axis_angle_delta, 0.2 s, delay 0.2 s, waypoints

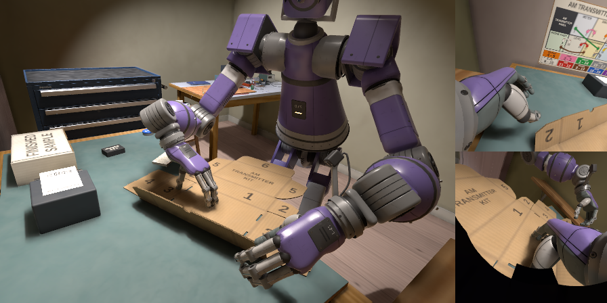R 475 -78 27, 1 3 -100, -8 100 3, 96, tips 15 -12 123, 21 106 124, 4 107 125, -13 107 122. L 618 181 95, 9 -72 -69, -100 -3 -9, 42, tips 15 -19 124, 21 -75 125, 4 -75 125, -12 -76 122. Base. Camera 917 334 419, -74 -53 -41, -60 80 5

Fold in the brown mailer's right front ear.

right position: 0.0 -0.1 -1.4; rotation: -0.81 0.17 -0.56 2.4; gripper: 8.8; thumb: 0.2 0.4 0.1; index: 0.0 0.0 0.0; middle: -0.5 -0.9 0.3; ring: 0.0 -0.1 0.0
left position: -3.5 -2.1 -3.9; rotation: 0.47 0.88 0.10 0.4; gripper: 4.2; thumb: 0.0 0.0 0.1; index: 0.0 0.0 0.0; middle: 0.0 0.0 0.0; ring: 0.0 0.0 0.0
base: 0.0 -0.1 0.0
